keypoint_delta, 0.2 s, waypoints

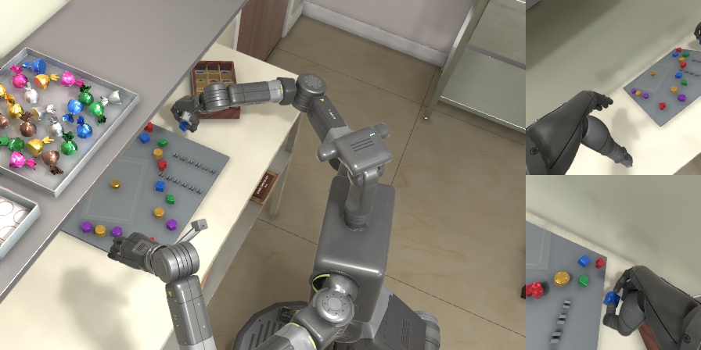R -58 1417 1316, -1 100 0, -75 0 66, 10, tips 18 29 107, 18 64 108, 6 44 66, -10 41 59, -21 41 54. L -110 1229 715, -1 98 18, 83 11 -54, 96, tips 15 12 123, 21 -106 124, 4 -106 125, -13 -107 122, -28 -104 102. Base. Camera 1495, 11 77 62, 99 -13 0

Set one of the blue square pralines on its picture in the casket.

R521498548495500500506501499t500503499i500497499m500500500r500500500l501500500 L500500501500500500500500500 B500500500
